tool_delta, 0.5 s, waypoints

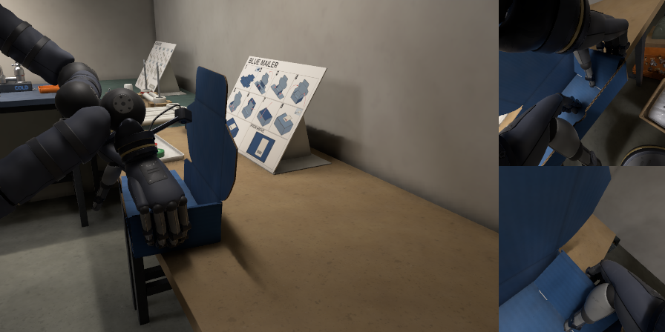R -131 338 586, 0 99 13, 61 10 -78, 52, tips 15 -5 125, 21 64 125, 4 60 125, -13 57 122, -28 57 109. L -236 344 689, -16 99 -1, -98 -16 -7, 96, tips 15 12 123, 21 -105 124, 4 -95 126, -13 -107 122, -28 -104 102. Base. Camera 1170, 0 34 94, 100 -1 0

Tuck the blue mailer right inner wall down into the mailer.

R501501502500500500448t504564484i497460487m502473492r500491500l500492500 L498501512495500500499t500500500i500500500m501477498r500501500l500500500
